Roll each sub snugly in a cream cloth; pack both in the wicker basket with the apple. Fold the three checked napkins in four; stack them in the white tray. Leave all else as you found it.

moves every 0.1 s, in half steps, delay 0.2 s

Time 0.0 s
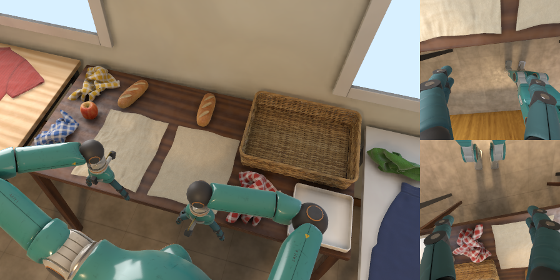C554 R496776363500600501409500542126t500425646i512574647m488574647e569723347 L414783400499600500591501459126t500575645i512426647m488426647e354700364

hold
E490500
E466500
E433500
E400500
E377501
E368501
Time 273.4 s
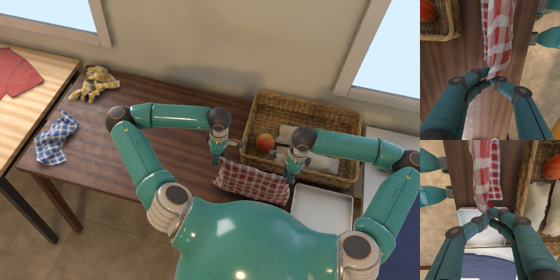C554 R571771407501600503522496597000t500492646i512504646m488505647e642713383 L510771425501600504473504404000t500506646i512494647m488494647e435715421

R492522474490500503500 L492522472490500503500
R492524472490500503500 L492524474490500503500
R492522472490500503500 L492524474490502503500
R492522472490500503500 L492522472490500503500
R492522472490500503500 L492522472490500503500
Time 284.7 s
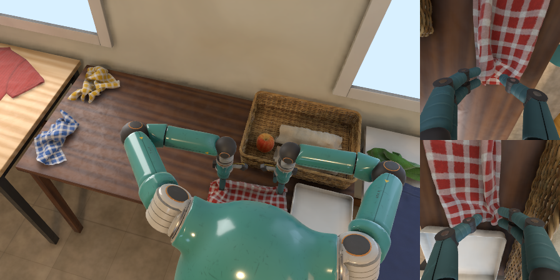C554 R569805419500600503511497599027t500477646i512522647m488522647e636732386 L516805422500600502488502401032t500525645i512476646m488476646e442736423

R500526498 L496528502t500501500i500500501m500500501
R500524500 L498526500m500499500
R500522500 L498524500t500503501
R500520498 L498522500
R500518500 L500518500
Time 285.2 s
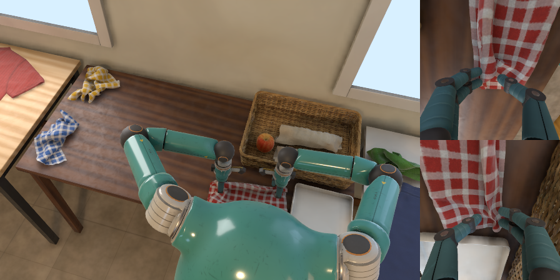C554 R569812418500600503512497599029t500476646i512523647m488522647e635736386 L515812422500600501488501401027t500522645i512478647m488479647e441740422

R500514500 L500514500
R500510500 L500508500
L500504500
R500502500 L500502500
hold
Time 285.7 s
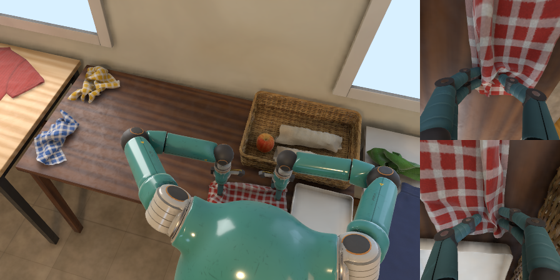C554 R569816418500600503511497599029t500476646i512523647m488523647e634739385 L514817422500600502488502401030t500524646i512478647m488477646e442742421

hold
R500502500 L500502500
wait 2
L500502500
Rt500499500
hold
L500502500
R500502500t500499500
hold
Rt500495500i500504500m500504500 Lt500505500i500496500m500496500
R500502498t500485500i500514500m500513500 L500502498t500515500i500488500m500488500
R500502496t500478499i500521499m500516500 L500502494t500527499i500480500m500480500
R500502496t500479499i500521499 L499502492t500534498i500472499m500477500
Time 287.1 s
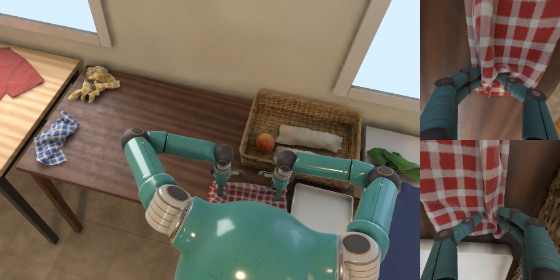C554 R569816418500600503511497599029t500476645i512523647m488523647e634739385 L514817422500600501488501401029t500523645i512477647m488477646e442742421

R500502496t500484499i500510499 L499502492t500530497i500474498
R500500496t500491499i500501500 L498502494t500513499i500478498m500488500
R500500496t500497500i500499500m500499500 L498500494t500497501i500490499m500492500
R500500496t500508501i500496501m500496500 L500500494t500490502i500503500
R500500496t500513501i500495500m500494499 L500500494t500490502i500504501m500499500
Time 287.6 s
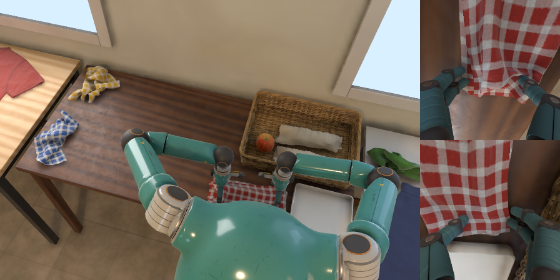C554 R569817417500600503512497599071t500453644i512544646m488538647e634739385 L514817421500600502488502401091t500559644i512449646m488454647e441743421

R500500496t500505501i500497500m500502500 L499500492t500491501i500506501m500505500
R500500496t500502501i500498500m500498500 L499500492t500491500i500506501m500508500
R500502496t500504500i500495500m500495500 L500502494
R500502496t500504500i500496500m500494500 L500502494
R500502496t500503500i500497500m500496500 L500502494t500496500i500503500m500503500
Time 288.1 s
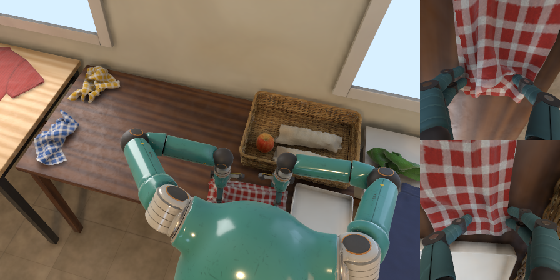C554 R569816416500600503512497599061t500459645i512539646m488536646e635739385 L514817419500600501488502401081t500548646i512448646m488452647e441743421

R500502496t500502500i500498500m500497500 L500500494t500498500i500501500
R500502496 L500500494
R500502496 L500502494t500498500i500503500m500504500
R500502496i500498500 L499500492m500503500
R500502496m500499500 L499500492t500499500i500502500
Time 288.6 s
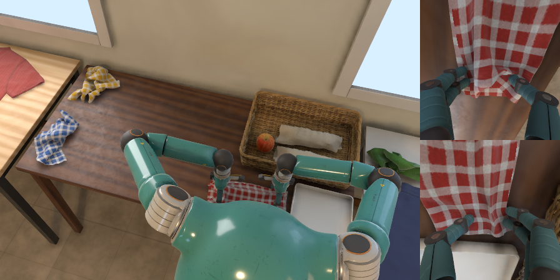C554 R569816415500600502511498599052t500463645i512535647m488530646e635739385 L514817417500600501488501401071t500543645i512452647m488457647e441743421

Lt500499500i500502500m500502500
hold
hold
R500498500 L500498500
R500496500 L500496500
R500490500 L500490500m500501500
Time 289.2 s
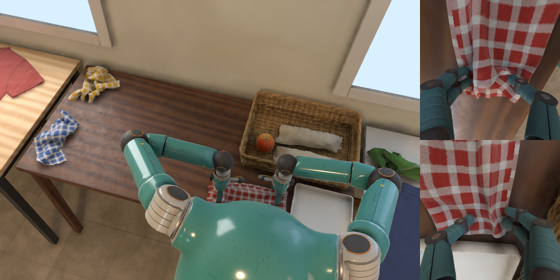C554 R569816414500600502512498599050t500464645i512533647m488529646e635739384 L514817416500600502488502401066t500541645i512455647m488459647e441744421

R500484500t500499500i500504500m500508500e502484504 L500484500t500509500i500496500m500492500
R500478500t500497500i500506500m500510500 L498480502t500510500m500491500
R500476500 L498478502i500496500
R500474500 L498474500500496500500t500504500
R502474500 L496472502500494500500
